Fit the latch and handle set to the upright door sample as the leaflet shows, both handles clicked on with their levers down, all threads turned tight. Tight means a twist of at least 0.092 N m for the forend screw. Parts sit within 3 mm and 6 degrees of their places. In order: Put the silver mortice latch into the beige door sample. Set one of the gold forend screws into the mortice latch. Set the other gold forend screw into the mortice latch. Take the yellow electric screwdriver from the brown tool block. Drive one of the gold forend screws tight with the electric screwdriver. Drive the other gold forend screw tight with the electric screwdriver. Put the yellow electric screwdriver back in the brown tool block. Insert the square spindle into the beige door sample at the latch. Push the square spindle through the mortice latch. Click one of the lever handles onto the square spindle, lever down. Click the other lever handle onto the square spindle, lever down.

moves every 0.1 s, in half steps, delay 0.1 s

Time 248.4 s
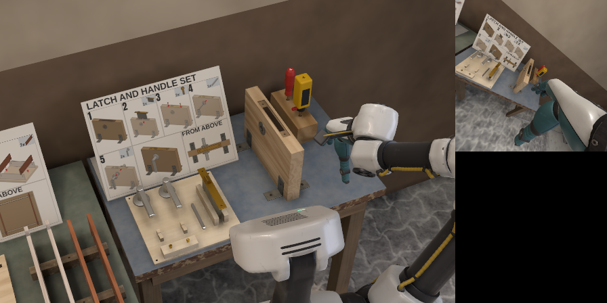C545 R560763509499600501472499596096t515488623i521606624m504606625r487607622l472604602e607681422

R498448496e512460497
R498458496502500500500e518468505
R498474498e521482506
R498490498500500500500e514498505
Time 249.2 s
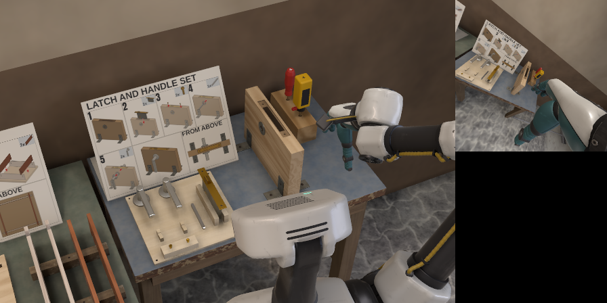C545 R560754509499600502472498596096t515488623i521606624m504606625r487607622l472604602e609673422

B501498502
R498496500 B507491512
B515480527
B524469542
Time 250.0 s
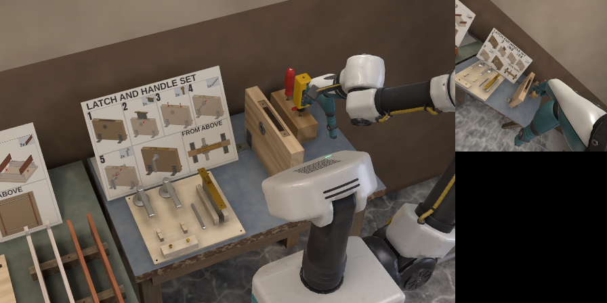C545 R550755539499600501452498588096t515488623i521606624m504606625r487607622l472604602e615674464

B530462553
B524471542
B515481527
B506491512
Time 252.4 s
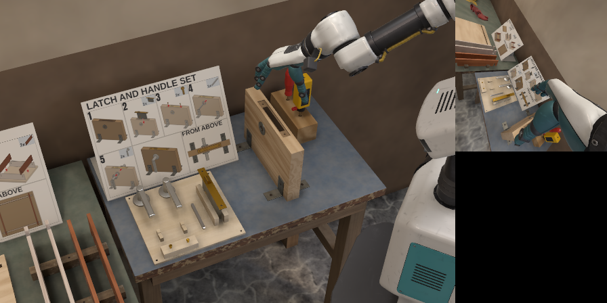C545 R533754554498600500410498543096t515488623i521606624m504606625r487607622l472604602e628673531

hold
hold
hold
hold
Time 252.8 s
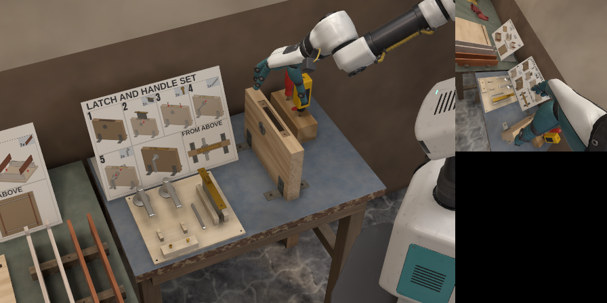C545 R532754554498600501410498543096t515488623i521606624m504606625r487607622l472604602e629673532

hold
hold
hold
hold
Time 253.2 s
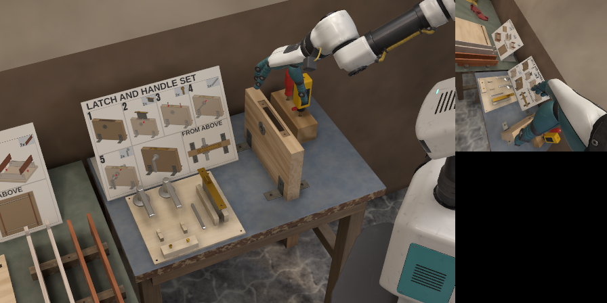C545 R532754554498600501410498543096t515488623i521606624m504606625r487607622l472604602e629673532

R498496498
R498496500
R498492504502498502500
R498490506
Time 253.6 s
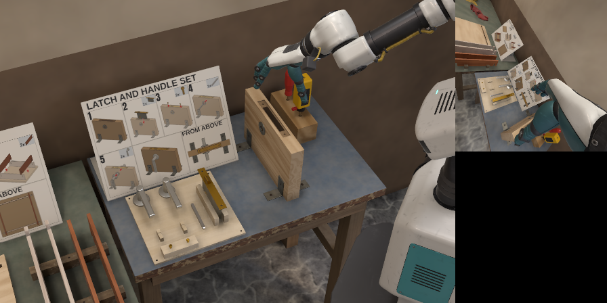C545 R532754554498600501410497543096t515488623i521606624m504606625r487607622l472604602e630674533

R499488510502496504500
R499484512502496504500
R499482518504496504500
R500482520504494506500
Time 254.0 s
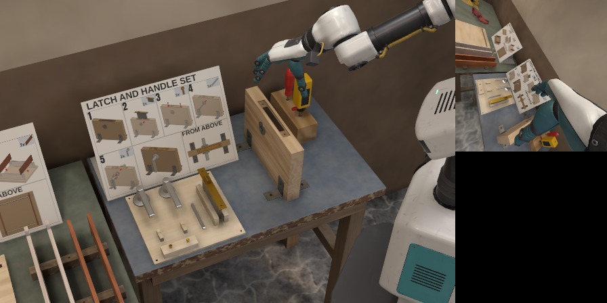C545 R532751558495600503409494540096t515488623i521606624m504606625r487607622l472604602e633677536

R500480522505494508500
R500478528507494508500
R500478530508494505500
R502478532508492505500
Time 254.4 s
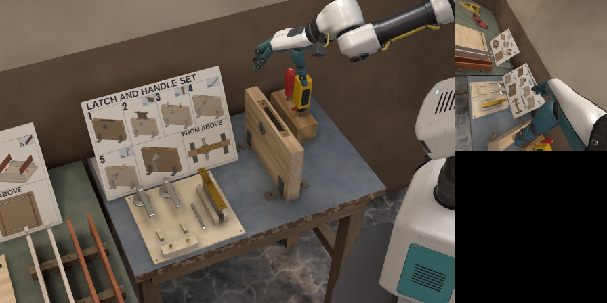C545 R532747565489599507407488535096t515488623i521606624m504606625r487607622l472604602e639684543

R503478534507492508500
R505480540507492510500
R505482544509492509500
R507486544509492507500
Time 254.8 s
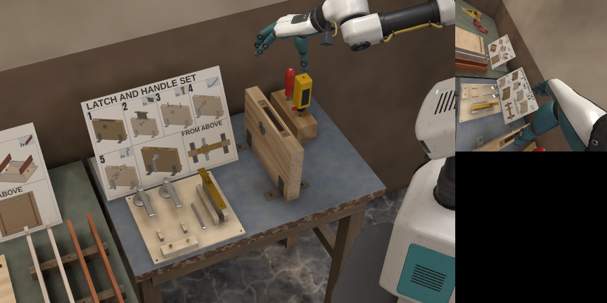C545 R533743574482598511406480528096t515488623i521606624m504606625r487607622l472604602e645696551

R507488546509492507500
R507492546509492507500
R507498546509492507500
R506502546508492505500
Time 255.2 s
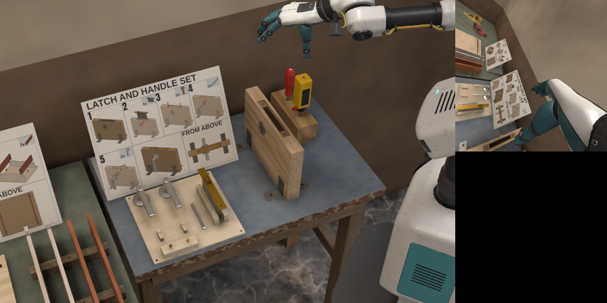C545 R535742585476596516406473521096t515488623i521606624m504606625r487607622l472604602e649712558

R504508546508492505500
R503514544508492505500
R501522540508490505500
R495528538506488504500
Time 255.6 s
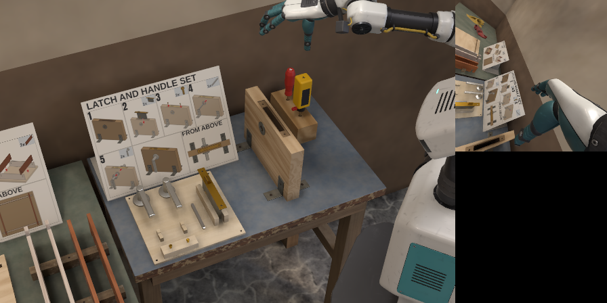C545 R536746595470593520406468513096t515488623i521606624m504606625r487607622l472604602e648733565

R491534535506488504500e475578514
R488536531506488504500e463598515
R480542524506488504500e453602512
R476544522506488502500e452588506
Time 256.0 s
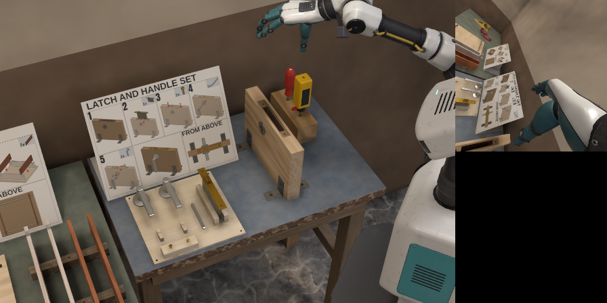C545 R534754602466592521406465502096t515488623i521606624m504606625r487607622l472604602e641752568

R471550516504486500500
R467550509504486500500
R460552501504484500500
R456552495504484500500
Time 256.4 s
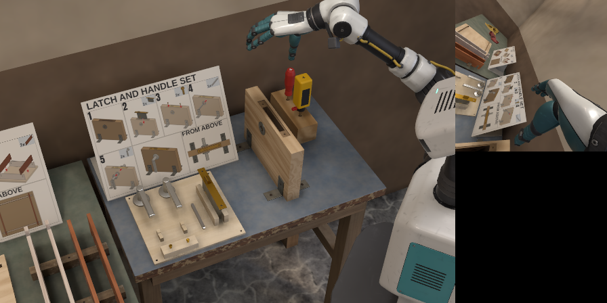C545 R526766605463591519407465491096t515488623i521606624m504606625r487607622l472604602e627770567

R451554486504484500500
R448552478502482500500
R444550472502480498500
R441548466502482498500
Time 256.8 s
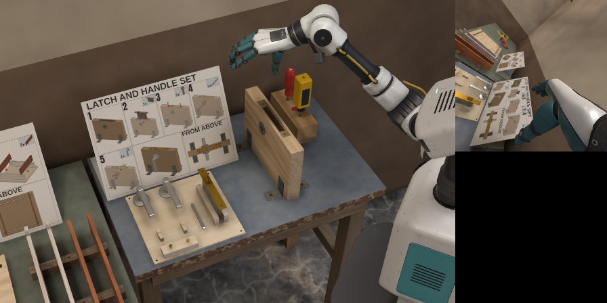C545 R515779601462591515409466477096t515488623i521606624m504606625r487607622l472604602e611782562

R441544462502484496500
R443542458500484494500
R444536456499486492500
R446534456497488490500
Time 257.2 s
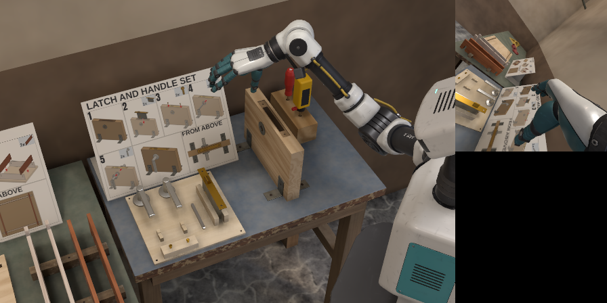C545 R502789593464593510411469466096t515488623i521606624m504606625r487607622l472604602e593789554

R450532456497492488500
R454530453497494486500
R458526453495494484500
R460520453495496484500
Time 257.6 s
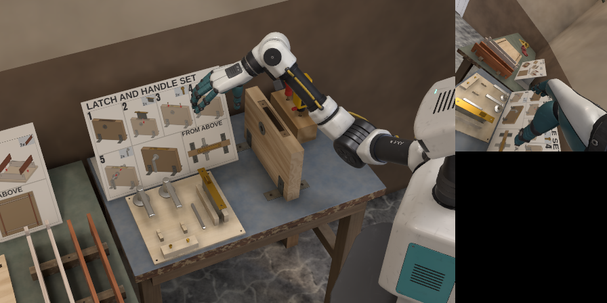C545 R492796583474596505410477462096t515488623i521606624m504606625r487607622l472604602e578791546

R466518452497496484500
R470514452497496484500
R475510456497498484500
R477506458497498484500
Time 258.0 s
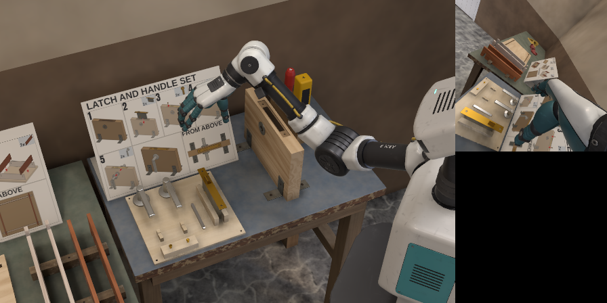C545 R485801573485599501409487460096t515488623i521606624m504606625r487607622l472604602e567789538

R481504461499498484500
R485502463499498486500
R487500467499498490500
R492498473499500492500
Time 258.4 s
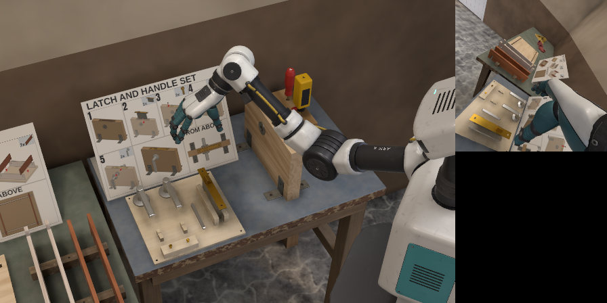C545 R481802566496600500409496459096t515488623i521606624m504606625r487607622l472604602e560787532

R494498478499500492500
R495498484502498494500
R497496488
hold
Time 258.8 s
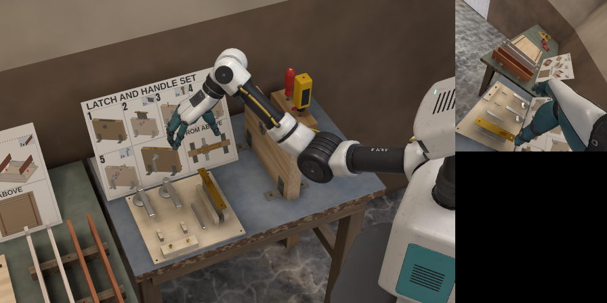C545 R480802563500600500409500458096t515488623i521606624m504606625r487607622l472604602e557785530

hold
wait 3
R502494496
hold
hold
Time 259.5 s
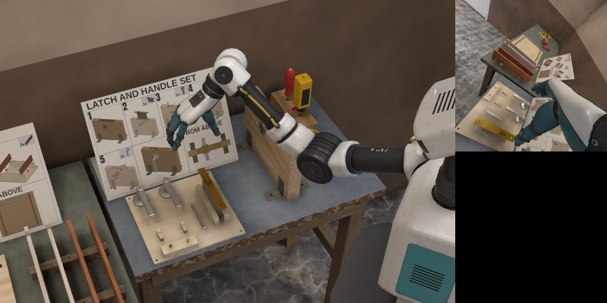C545 R481802563500600500409500458096t515488623i521606624m504606625r487607622l472604602e557786530

R502496496
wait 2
Rr500497501
Ri501500500m501500500r500476499l501488505
Ri502500500m502500500r501442481l505457504
Ri502500500r502441455l507438480
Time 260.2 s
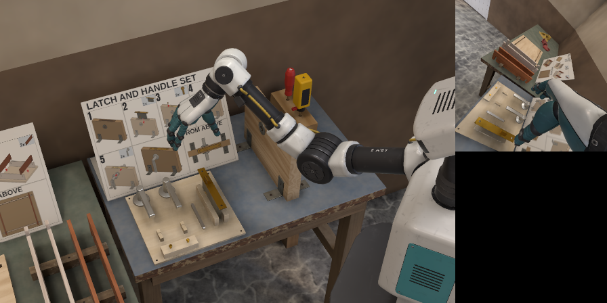C545 R481802563500600500409500458096t515488623i522605624m505606625r487575619l474586609e557786530

Rr503464451l505452456
Rl503480459
hold
Rr500500497l500501492
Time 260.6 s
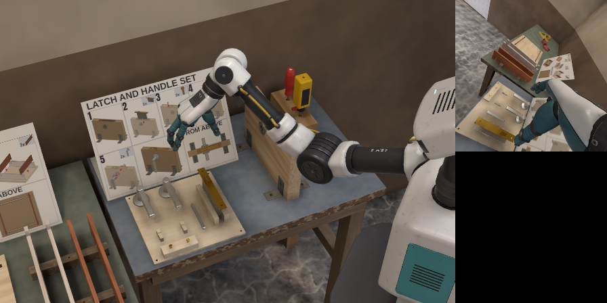C545 R481802563500600500409500458096t515488623i523606624m506606625r490539571l479538564e557786530

R504504498t500508501i500489501m500492500r500501496
R508524499t500512501i500485501m500488500r500501496
R514548503t500514501i501487500m500488500
R523572506t500512500i501489500m500488500
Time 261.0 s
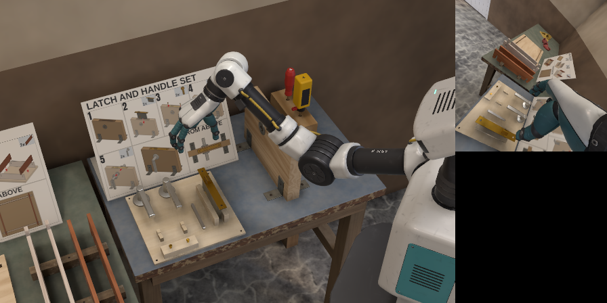C545 R482808563500600500409500458078t515500624i523591625m506595625r490540566l478539560e560789530

R527590508498502500500t500513500i500488500m500488500
R529600508t500513500i500488500m500488500
R527596508t500512500i500494500m500488500
R525588506t500503500i500495500m501495500
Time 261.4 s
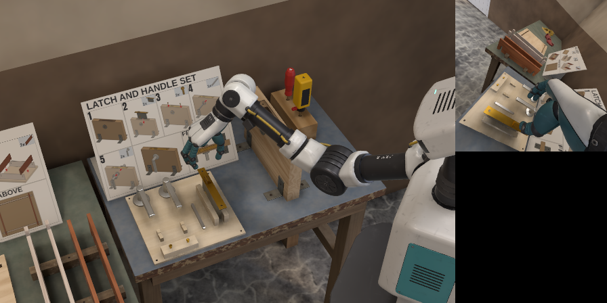C545 R488829566500600499409500459049t515515624i524578625m506580625r490540566l478539560e568798529

R518572505t500502500m501495500
R510552501t500499500i500499500m500499500
R504532498t500509499i500496500m500495499r500500499l501500498
R500512498t500501500i500499500m500499500r499500500l500500499
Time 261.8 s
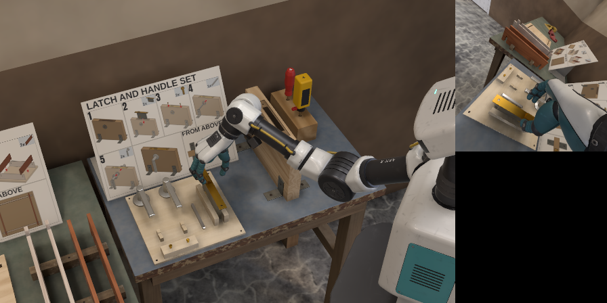C545 R490842567500600499409500459042t515518624i524575625m506575625r490540566l479539560e571801529

Rt501510499i499494499m500494499r500500499l500500499
Rt500499500i500501500m500500501r500500501l500500501
Rm500501500
hold
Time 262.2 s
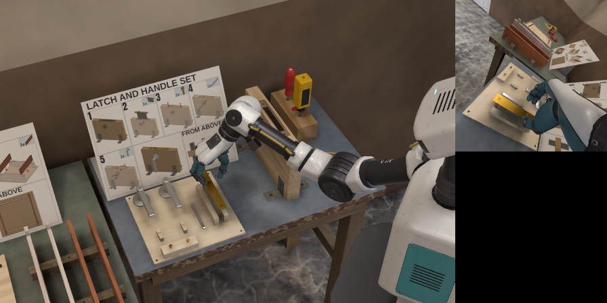C545 R490842567500600499409500459037t515521624i524573625m506573625r490540566l478539560e571801529

hold
R502496496
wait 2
R500514498
R500530500502500498500
